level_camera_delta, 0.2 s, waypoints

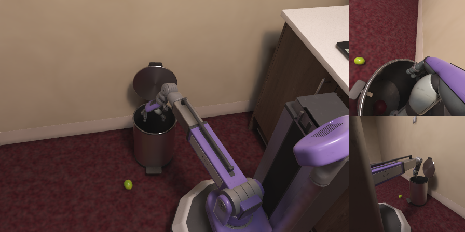R -27 1331 1199, 18 98 -2, -98 18 13, 87, tips 15 -4 122, 21 98 121, 4 99 123, -12 98 120, -28 96 101. Camera 1714, 5 73 68, 100 -6 0

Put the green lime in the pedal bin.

R477483453501497508499t500499500i500501500m500500500r500500500l500501499
